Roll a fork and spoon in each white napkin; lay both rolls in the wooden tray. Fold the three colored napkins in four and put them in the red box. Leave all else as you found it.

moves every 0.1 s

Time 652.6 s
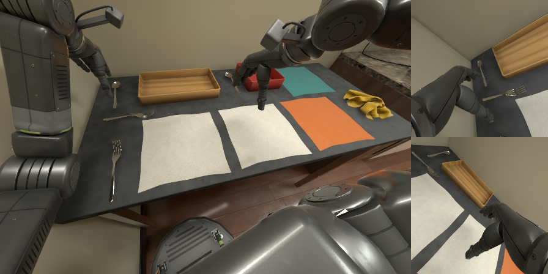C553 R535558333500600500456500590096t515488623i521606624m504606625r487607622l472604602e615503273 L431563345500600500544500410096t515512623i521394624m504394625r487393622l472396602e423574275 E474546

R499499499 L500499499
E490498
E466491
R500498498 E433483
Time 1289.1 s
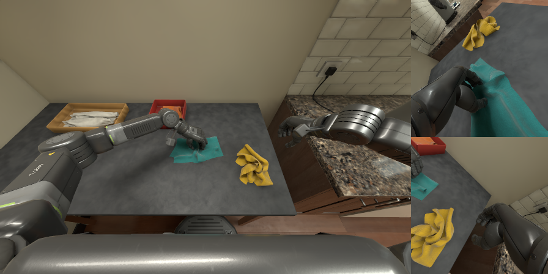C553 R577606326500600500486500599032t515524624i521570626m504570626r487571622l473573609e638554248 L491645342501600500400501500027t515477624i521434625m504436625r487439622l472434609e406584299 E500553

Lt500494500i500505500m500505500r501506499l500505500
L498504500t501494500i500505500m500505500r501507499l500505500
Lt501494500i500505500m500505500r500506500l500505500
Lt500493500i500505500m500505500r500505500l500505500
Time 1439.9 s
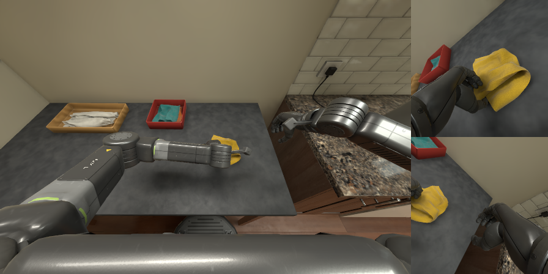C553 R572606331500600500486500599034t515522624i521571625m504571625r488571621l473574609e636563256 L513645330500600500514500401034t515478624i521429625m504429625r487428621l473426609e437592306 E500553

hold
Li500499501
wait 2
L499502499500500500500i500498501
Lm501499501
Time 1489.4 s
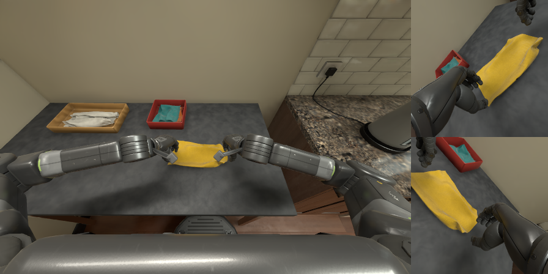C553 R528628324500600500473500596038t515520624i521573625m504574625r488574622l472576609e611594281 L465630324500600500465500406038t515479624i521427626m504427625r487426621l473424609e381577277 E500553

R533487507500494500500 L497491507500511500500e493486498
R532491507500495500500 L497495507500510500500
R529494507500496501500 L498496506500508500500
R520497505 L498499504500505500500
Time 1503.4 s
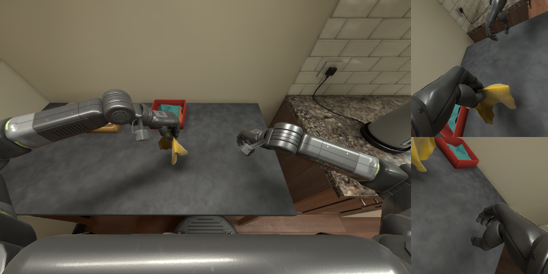C553 R542624327500600500465500594038t515520624i521573625m504574625r488574622l472576609e623583273 L469608331503600503418504443000t515464624i521449625m502452626r487453622l472451609e379561281 E500553

L484500495501481499500
L485499495501481499500
L485499495500481499500
L485499495500481500500
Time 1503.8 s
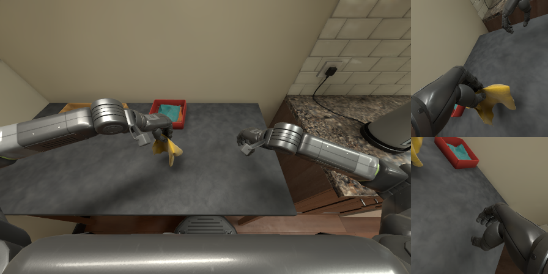C553 R542624327500600500465500594038t515520624i521573625m504574625r488574622l472576609e623583273 L463608329503600505436505423000t516464624i521449625m502452626r487453622l472451609e375561275 E500553

L485499495500482500500
L486499495501482500500
L487500495501483500500
L488500495501484500500
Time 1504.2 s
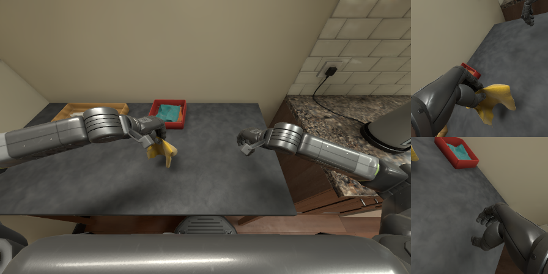C553 R542624327500600500465500594038t515520624i521573625m504574625r488574622l472576609e623583273 L458609327502600506456506411000t516464624i521449625m502452626r487453622l472451609e373561271 E500553

L488499495501485499500
L488499495501485499500
L489499495500486500500e498498497
L490500496500487500500e498498498
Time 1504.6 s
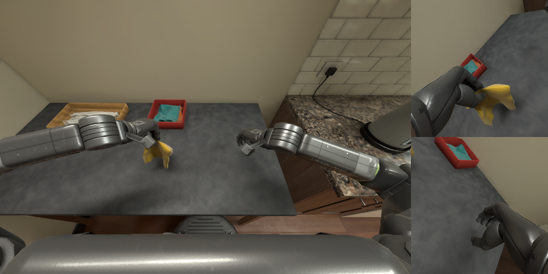C553 R542624327500600500465500594038t515520624i521573625m504574625r488574622l472576609e624583273 L454608326502600507472508404000t516464624i521449625m502452626r487453622l472451609e372562269 E500553

L490499496500488500500e499498498
L490500496500488500500
L491499496500489500500
L492500495500489500500
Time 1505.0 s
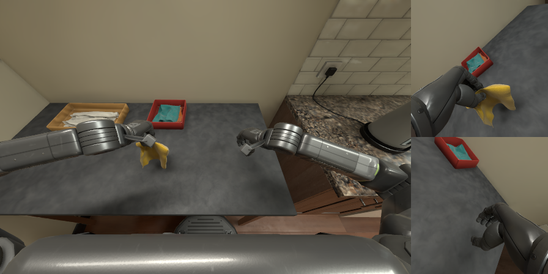C553 R542624327500600500465500594038t515520624i521573625m504574625r488574622l472576609e623583273 L449609324501600508490508401000t516464624i521449625m502452626r487453622l472451609e372561268 E500553

L492499496501489500500
L494499497501491500500
L497499498
hold
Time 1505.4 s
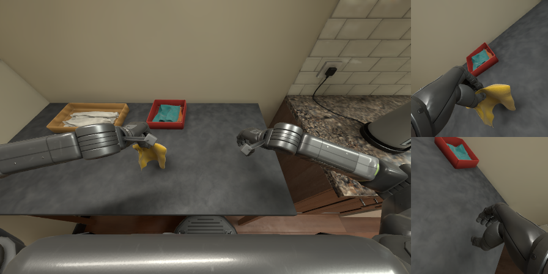C553 R542624327500600500465500594038t515520624i521573625m504574625r488574622l472576609e623583273 L447609323500600509500509400000t516464624i521449625m502452626r487453622l472451609e372562268 E500553

hold
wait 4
L501500500
hold
hold
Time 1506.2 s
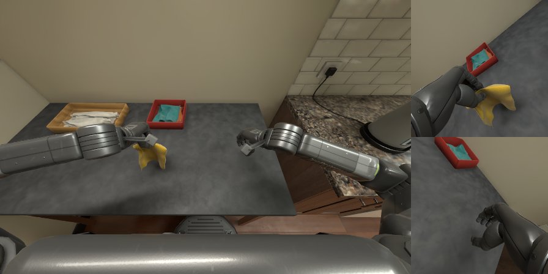C553 R542624327500600500465500594038t515520624i521573625m504574625r488574622l472576609e623583273 L447609323500600509500509400000t516464624i521449625m502452626r487453622l472451609e372562268 E500553

L500499500
hold
hold
L500504500499500500500
L500508500
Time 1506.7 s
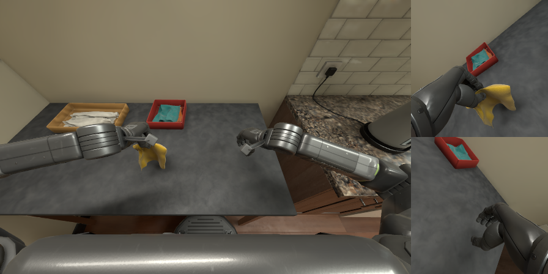C553 R542624327500600500465500594038t515520624i521573625m504574625r488574622l472576609e623583273 L447609323500600508500508400000t516464624i521449625m502452626r487453622l472451609e372562268 E500553

L500511501499500500500
L500511501499500500500
L501512502499500500500
L501512502498500500500
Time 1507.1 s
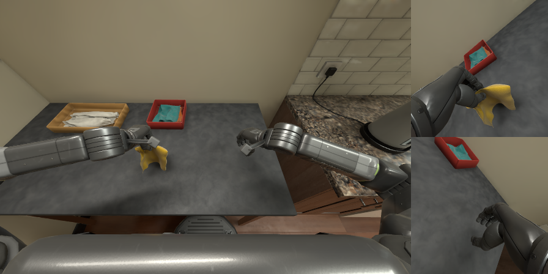C553 R542624327500600500465500594038t515520624i521573625m504574625r488574622l472576609e623583273 L447614324500600507500507400000t516464624i521449625m502452626r487453622l472451609e373564269 E500553

L500511503
L500511503499500500500
L500511505499500500500
L500512507498500500500
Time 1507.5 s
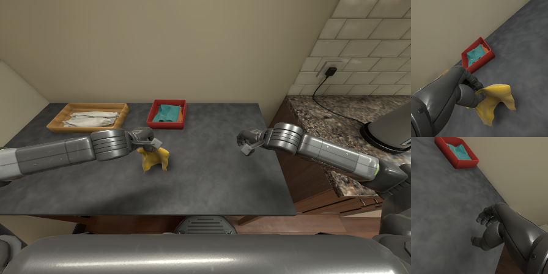C553 R542624327500600500465500594038t515520624i521573625m504574625r488574622l472576609e623583273 L447618325500600505500505400000t516464624i521449626m502452626r487453622l472451609e373566269 E500553

L500512510
L500512512498500500500
L501512514
L501512515498500500500e504502509
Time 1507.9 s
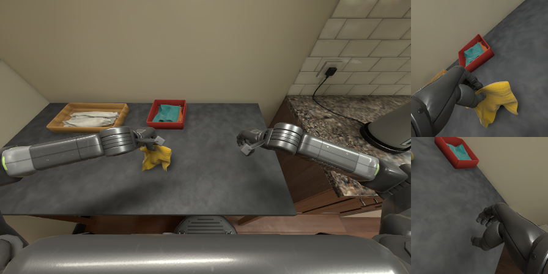C553 R542624327500600500465500594038t515520624i521573625m504574625r488574622l472576609e623583273 L447624330500600502500502400000t516464624i521449626m502452626r487453622l472451609e375568272 E500553

L500512516
L500511517499500500500
L500512516499500500500
L500513515
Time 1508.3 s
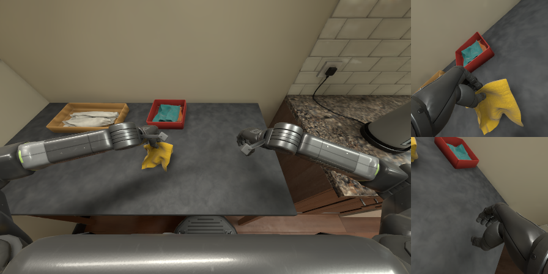C553 R542623327500600500465500594038t515520624i521573625m504574625r488574622l472576609e623583273 L447629336500600500500500400000t516464624i521449626m502452626r487453622l472451609e377569275 E500553

L500513514
L500513514
L500512514i498521490
L500511514
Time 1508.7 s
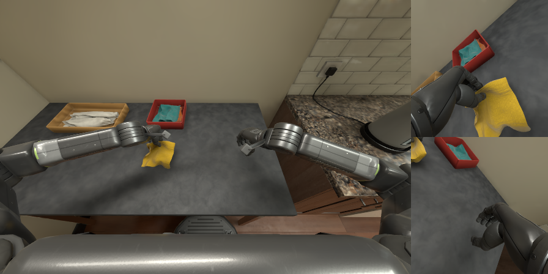C553 R542623327500600500465500594038t515520624i521573625m504574625r488574622l472576609e623583273 L447634342500600500500500400000t516464624i521449626m502452626r487453622l472451609e379572278 E500553

L500510515
L501509514t503464482
L500507514
L500506513
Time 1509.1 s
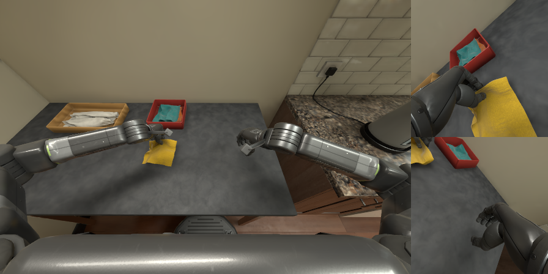C553 R542624327500600500465500594038t515520624i521573625m504574625r488574622l472576609e623583273 L447638348500600500500500400000t517464624i522449626m502452626r487453622l472451609e382574281 E500553

L500505513
L500504512e505500507
L500503512e505499507
L500503512
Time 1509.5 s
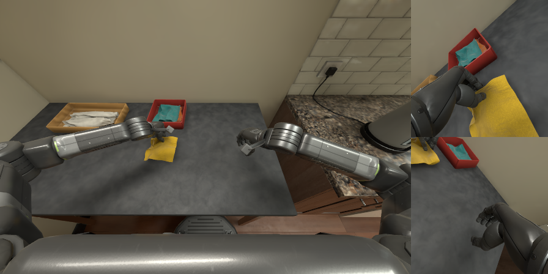C553 R542623327500600500465500594038t515520624i521573625m504574625r488574622l472576609e623583273 L447640353500600500500500400000t517464624i522449626m502452626r487453622l472451609e384574283 E500553

L500502512
L500502511
L500502511
L500501510
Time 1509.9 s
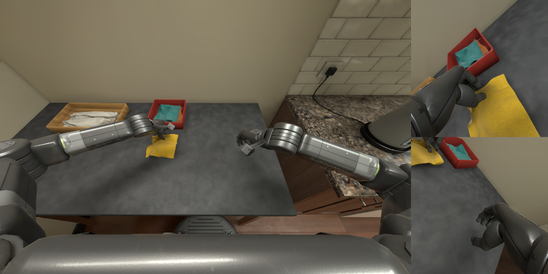C553 R542624327500600500465500594038t515520624i521573625m504574625r488574622l472576609e623583273 L447642357500600500500500400000t517464624i522449626m502452626r487453622l472451609e386575285 E500553

L500500506
L500499502
hold
hold
L500494499
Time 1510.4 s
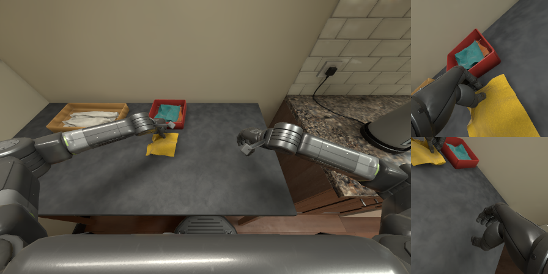C553 R542624327500600500465500594038t515520624i521573625m504574625r488574622l472576609e623583273 L447642360500600500500500400000t517464624i522449626m502452626r487453622l472451609e387575286 E500553

L500489500500499500500
L500486501
L500486501
L500486502
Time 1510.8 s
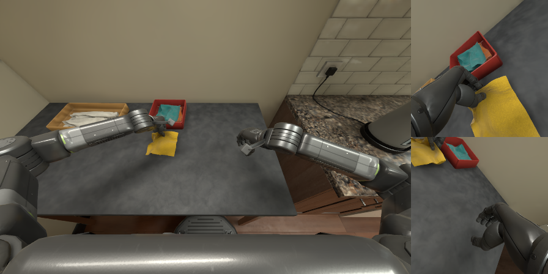C553 R542624327500600500465500594038t515520624i521573625m504574625r488574622l472576609e623583273 L447638360500600500501500400000t517464624i522449626m502452626r487453622l472451609e386574286 E500553

L500485503500499500500
L500485503
L501484504500499500500
L501484506
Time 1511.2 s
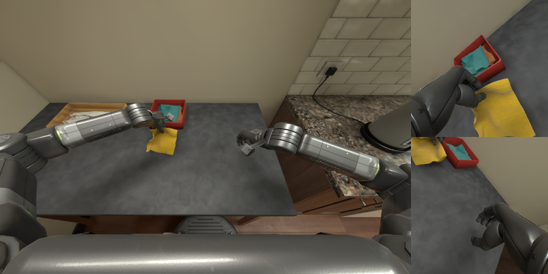C553 R542624327500600500465500594038t515520624i521573625m504574625r488574622l472576609e623583273 L447632361500600500502500400000t517464624i522449626m502452626r487453622l472451609e387572287 E500553

L500483508500499500500e503492506
L499484510e503491506
L500484512e504492507
L500489514501499500500e506495508
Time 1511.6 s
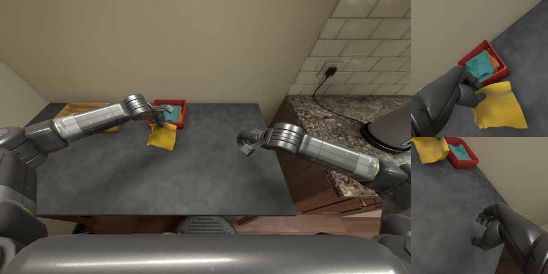C553 R542624327500600500465500594038t515520624i521573625m504574625r488574622l472576609e623583273 L447627366500600499503499400000t517464624i522449626m502452626r487453622l472451609e388569290 E500553

L501491516
L500494517501499500500
L500494520502499500500
L500495522
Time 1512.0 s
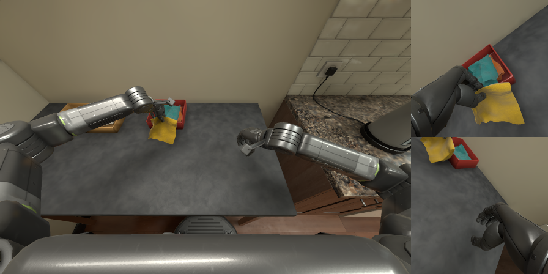C553 R542624327500600500465500594038t515520624i521573625m504574625r488574622l472576609e623583273 L447624373500600501504501400000t517464624i522449626m502452626r487453622l472451609e391568293 E500553

L500496522502499500500
L500497522503499500500
L500499522
L500500522503500500500
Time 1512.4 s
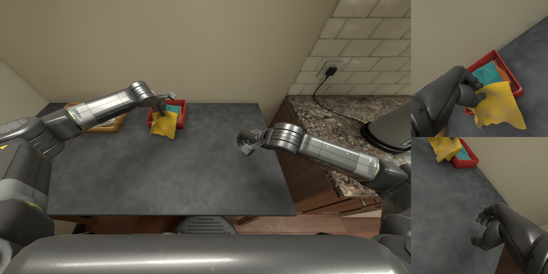C553 R542624327500600500465500594038t515520624i521573625m504574625r488574622l472576609e623583273 L447623382500600504506504400000t517464624i522449626m502452626r487453622l472451609e395569297 E500553

L500500521503500500500
L499501521503500500500
L500501520503500500500
L500502520503500500500
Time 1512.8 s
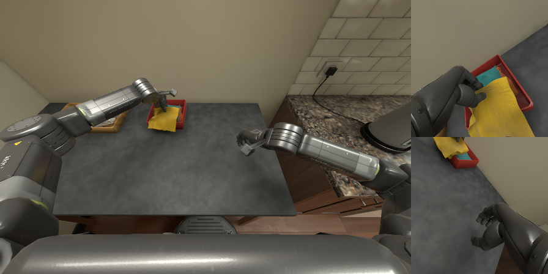C553 R542624327500600500465500594038t515520624i521573625m504574625r488574622l472576609e623583273 L447624391500600507505507400000t517464624i522449626m502452626r487453622l472451609e400570300 E500553

L500502519503500501500e513499509
L500504518503500501500
L500504517504500500500
L500506515504500500500
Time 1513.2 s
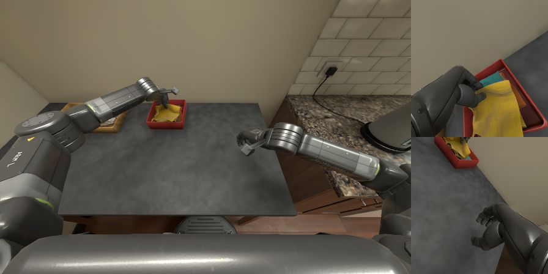C553 R542624327500600500465500594038t515520624i521573625m504574625r488574622l472576609e623583272 L447626398499599511505511401000t517464624i522449626m502452626r487453622l472451609e405570303 E500553

L499506514504499500500
L500507513503500500500
L500508512503500500500
L500509510503500500500
